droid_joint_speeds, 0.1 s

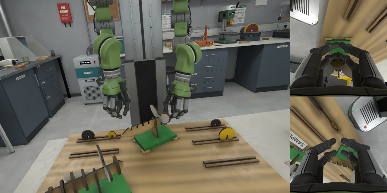R joints -8 -28 62 71 132 132 -3, 428 -148 137, 0 1 -100, -80 60 0, 11, tips 19 -14 147, 18 14 147, -18 13 146, -18 -13 146. L joints -11 -33 57 73 161 106 0, 421 70 96, 11 -28 -95, 92 39 0, 0, tips 18 8 144, 18 -5 144, -18 -11 146, -18 6 146. Torso joints 778. Base. Camera 1011 -63 442, -92 4 -39, 7 99 -8

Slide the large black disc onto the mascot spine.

[0.67, -0.13, -0.02, 0.00, 0.25, -0.34, -1.05, 0.91, 0.000, 0.000, 0.000, 0.000, 0.000, 0.000, 0.000, 0.000, 0.000, 0.000, 0.000, 0.000, 0.00, 0.00, 0.00, 0.00, 0.00, 0.00, 0.00, 0.98, 0.000, 0.000, 0.000, 0.000, 0.000, 0.000, 0.000, 0.000, 0.000, 0.000, 0.000, 0.000, 0.000, 0.000, 0.000, 0.00]
